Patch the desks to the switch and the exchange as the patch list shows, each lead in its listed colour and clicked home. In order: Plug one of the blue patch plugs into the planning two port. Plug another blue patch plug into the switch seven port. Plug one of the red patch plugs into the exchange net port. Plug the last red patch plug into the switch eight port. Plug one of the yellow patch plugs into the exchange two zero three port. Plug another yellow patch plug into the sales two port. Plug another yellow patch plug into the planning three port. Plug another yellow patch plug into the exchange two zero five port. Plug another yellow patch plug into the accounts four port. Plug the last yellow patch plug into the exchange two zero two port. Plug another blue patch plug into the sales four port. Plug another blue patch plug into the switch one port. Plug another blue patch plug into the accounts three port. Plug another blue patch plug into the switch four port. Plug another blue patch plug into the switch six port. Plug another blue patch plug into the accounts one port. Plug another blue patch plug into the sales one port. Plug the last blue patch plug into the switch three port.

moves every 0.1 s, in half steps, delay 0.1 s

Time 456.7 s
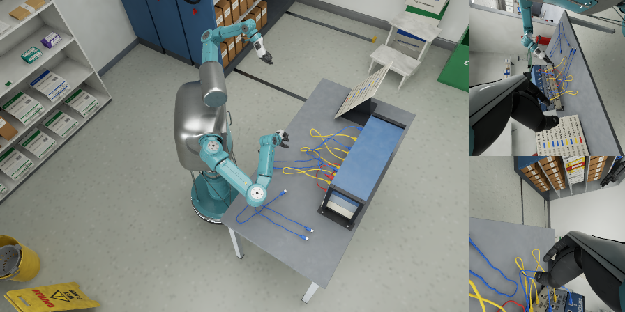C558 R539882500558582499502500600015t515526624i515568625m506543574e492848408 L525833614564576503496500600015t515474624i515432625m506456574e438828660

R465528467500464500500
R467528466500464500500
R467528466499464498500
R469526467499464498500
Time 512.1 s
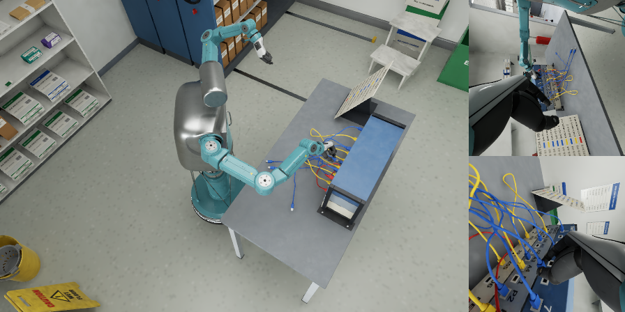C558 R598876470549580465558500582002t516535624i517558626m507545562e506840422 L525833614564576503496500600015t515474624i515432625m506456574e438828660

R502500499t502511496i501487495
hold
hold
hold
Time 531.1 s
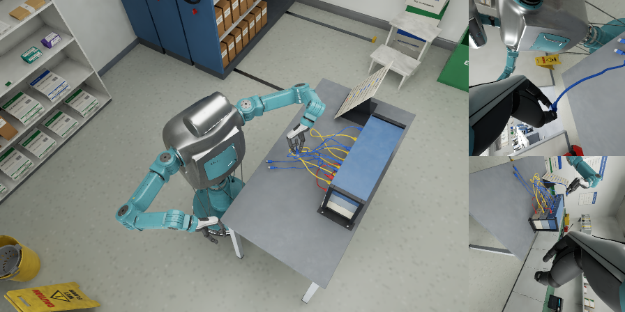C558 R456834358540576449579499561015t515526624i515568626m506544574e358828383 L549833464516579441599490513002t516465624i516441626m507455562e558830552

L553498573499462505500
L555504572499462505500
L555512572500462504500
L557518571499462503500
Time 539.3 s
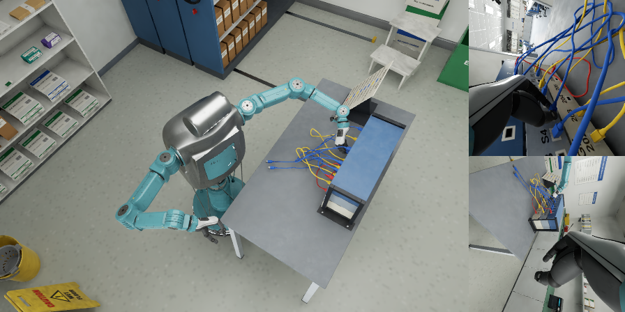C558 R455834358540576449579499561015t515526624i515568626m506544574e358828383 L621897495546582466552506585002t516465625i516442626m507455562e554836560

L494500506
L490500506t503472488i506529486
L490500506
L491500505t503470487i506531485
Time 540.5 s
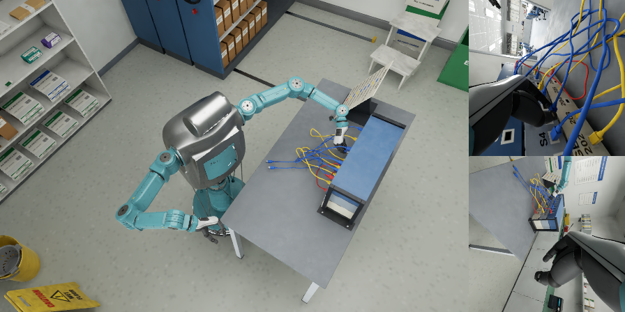C558 R456834358540576449579499561015t515526624i515568626m506544574e358828383 L619897495544582464556506583002t515465625i516441626m507455562e554837560

L508500493
L509500495
L510500494
L509500492t501484495i503518494
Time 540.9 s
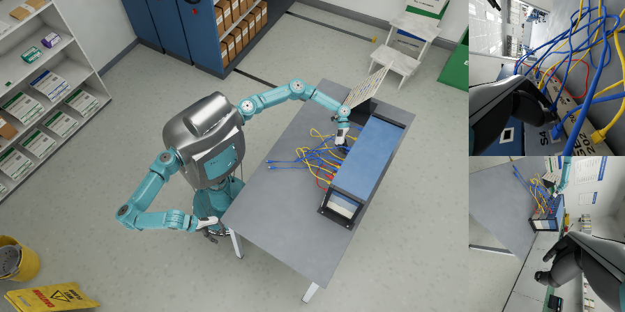C558 R455834358540576449579499561015t515526624i515568626m506544574e358828383 L621897494544582464557506582002t516465625i516441626m507455562e555837558

L511500491t501481493i504521492
L514500492t501478492i504524490
L502502499500500500500t500476490i503527488
Lt500475490i501528487
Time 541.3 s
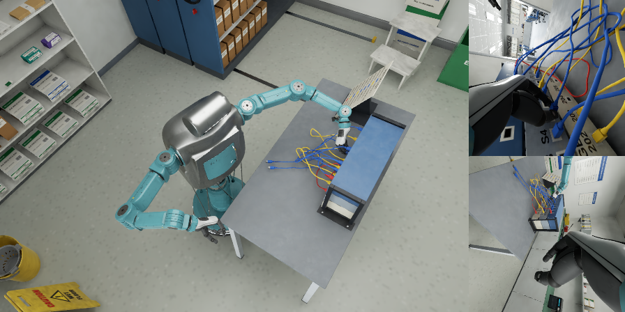C558 R455834358540576449579499561015t515526624i515568626m506544574e358828383 L621897494544582463557506582002t518464624i518441627m507455562e555838557

hold
hold
hold
hold
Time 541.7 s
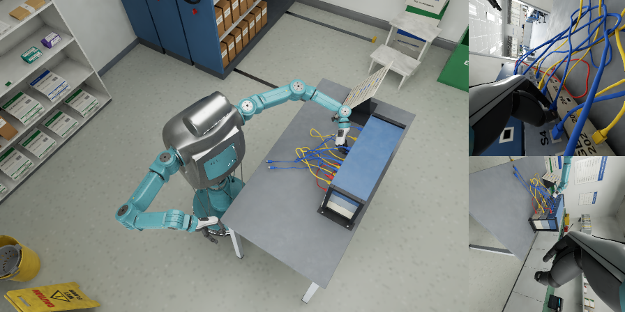C558 R455834358540576449579499561015t515526624i515568626m506544574e358828383 L621897494543582463557507582001t518464624i516441627m507455562e555838557

L498500504502498499500t500473489i505529487
L492500507t501471487i506532484
L488500507
L488500507t501474489i505529487
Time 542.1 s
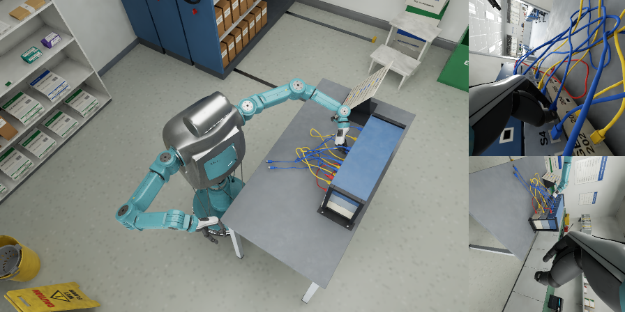C558 R456834358540576449579499561015t515526624i515568626m506544574e358828383 L619897495544583464556506582001t517464624i516441626m507455562e554837560

Lt501476491i505526489
Lt500484494i503519493
Lt500485495i503517494
hold
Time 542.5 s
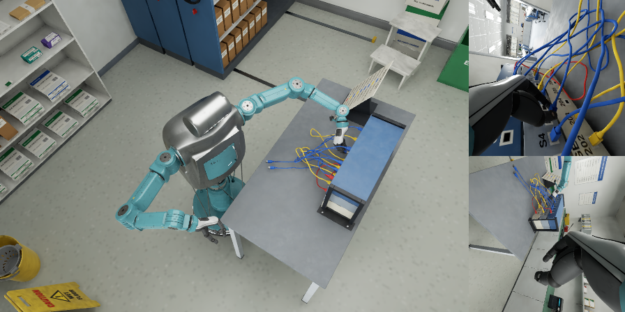C558 R456834358540576449579499561015t515526624i515568626m506544574e358828383 L619897496544583464556506583002t516465625i516441626m507455562e554837561

L500500500500502500500
L503500501500508500500
L505502501502514499500
L506502499502512499500
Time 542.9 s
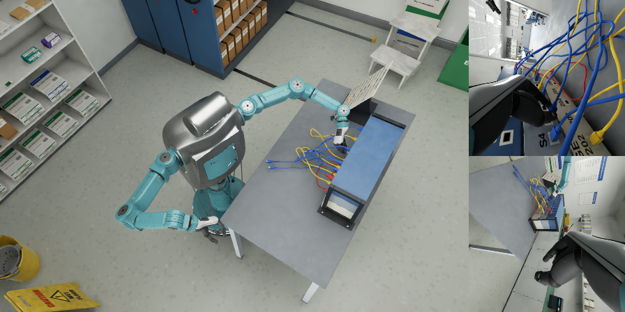C558 R456834358540576449579499561015t515526624i515568626m506544574e358828383 L619897496542583462561505579002t516465625i516441626m507455562e555837558

L509500495
L510500494
L510500494
L508500493
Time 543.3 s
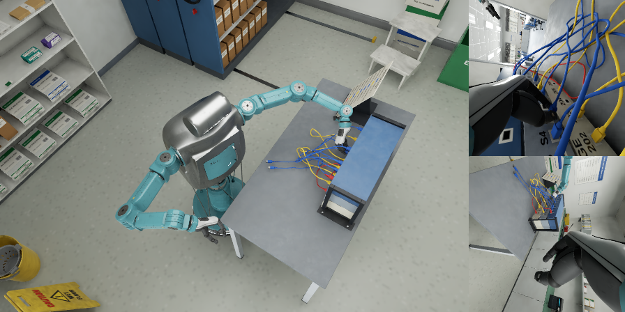C558 R456834358540576449579499561015t515526624i515568626m506544574e358828383 L621898495541583462563505578002t516465625i516441626m507455562e556839555

L510500494t500483494i503519493
L512500493t501480493i504521492
L513500490t500478492i504524490
L501502502t500476490i504527488
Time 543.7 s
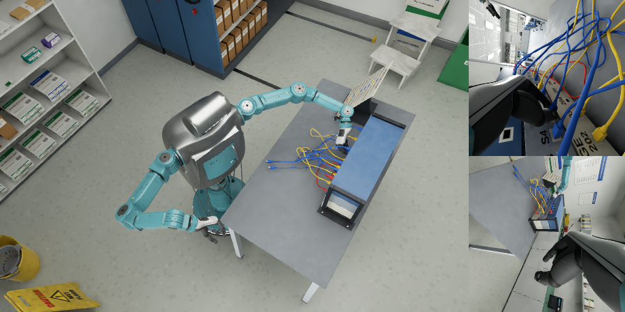C558 R455834358541576449579499561015t515526624i515568626m506544574e358827383 L621897494541583462563505578002t519464625i519441627m507455562e557839553

hold
hold
Li502527488
hold
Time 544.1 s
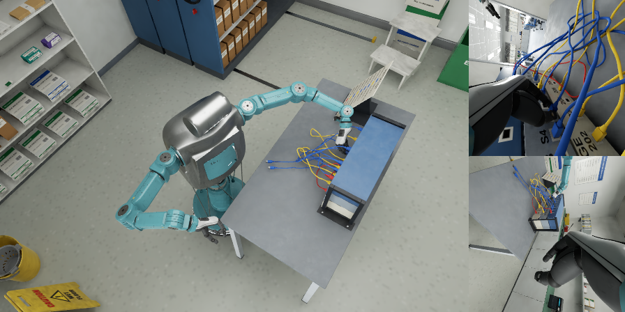C558 R455834358540576449579499561015t515526624i515568626m506544574e358828383 L621897494541583462562505578001t515464624i518441627m507455562e556839555

hold
Lt501483495i502520493
L498500501t501486496i502517494
L495500503
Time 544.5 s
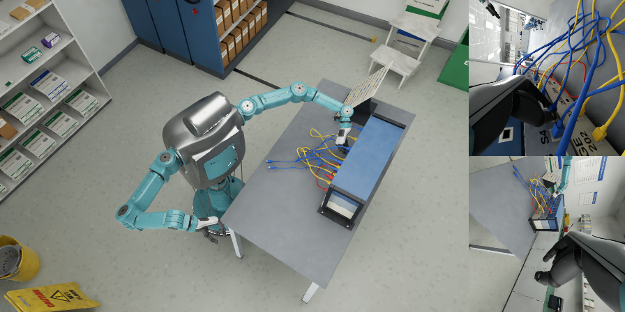C558 R455834358540576449579499561015t515526624i515568626m506544574e358828383 L621897494541583462562505578002t515465625i515441627m507455562e556839555

L492500507t502484495i503518494
L491500508
L491500505
hold
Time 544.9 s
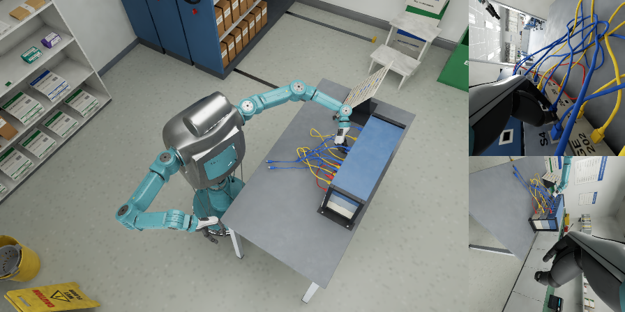C558 R456834358540576449579499561015t515526624i515568626m506544574e358828383 L619897496541583462562505578002t515466625i516441627m507455562e555838557

hold
hold
L500498500500496500500
L499496498500490500500
L498496497500488500500
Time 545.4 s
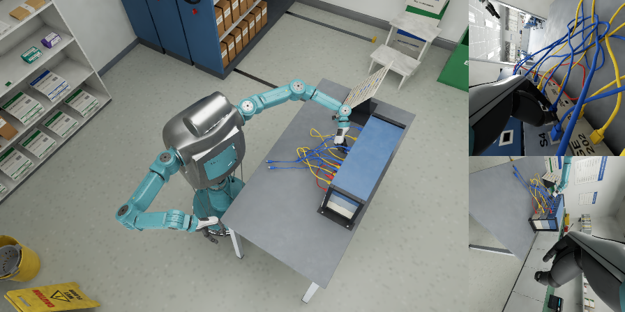C558 R456834358540576449579499561015t515526624i515568626m506544574e358828383 L619897496543583463560505580002t515466625i516441627m507455562e555837559

L501498495
L508500493
L509500492
L509500492
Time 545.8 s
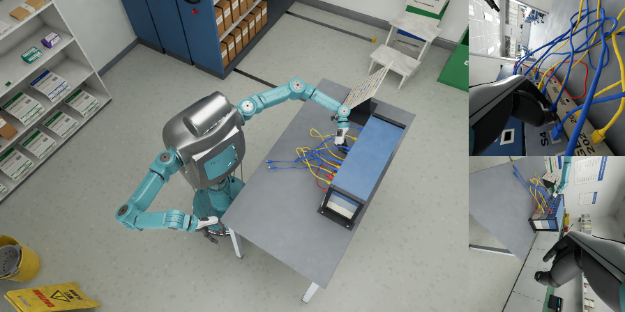C558 R456834358540576449579499561015t515526624i515568626m506544574e358828383 L620897495544583464557505582002t515466625i516441627m507455562e555837558

L509500492t502481493i504521492
L511500491t502478492i504523491
L514500492t501475491i504526489
L511500491t501473489i503529486
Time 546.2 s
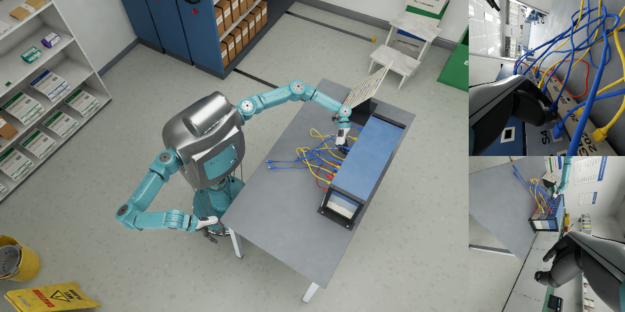C558 R455834358540576449579499561015t515526624i515568626m506544574e358827383 L621897494543583464558505582002t518464625i520441627m507455562e555838557

L500502500t501470487i502533484
L500502500
hold
hold
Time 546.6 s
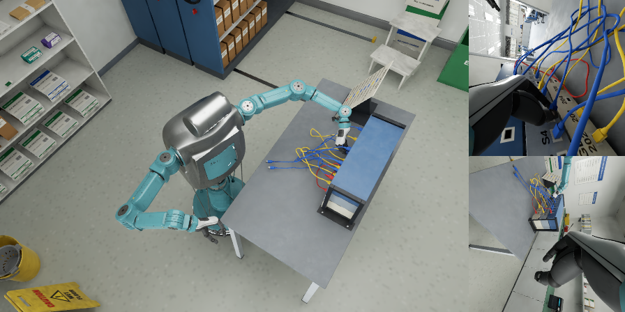C558 R456834358540576449579499561015t515526624i515568626m506544574e358828383 L621897494543583464558505582001t518464625i516441627m507455562e555838557

hold
L503502498
L502500499
L497500502
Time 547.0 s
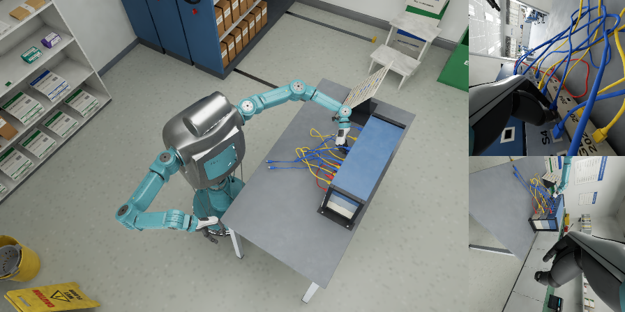C558 R455834358540576449579499561015t515526624i515568626m506544574e358828383 L621897494543583464557505582001t518464625i516441627m507455562e555838557

L493500504
L490502506
L490500506
Lt500474489i505529487
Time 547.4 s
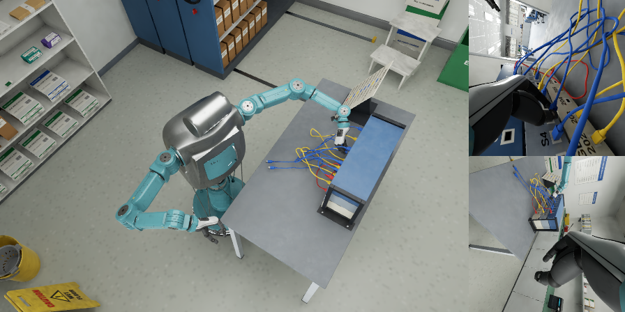C558 R456834358540576449579499561015t515526624i515568626m506544574e358828383 L619897495544583464557505582001t518464625i516441627m507455562e554837560

Lt500481494i504521492
Lt499485495i503518494
hold
Lt501484495
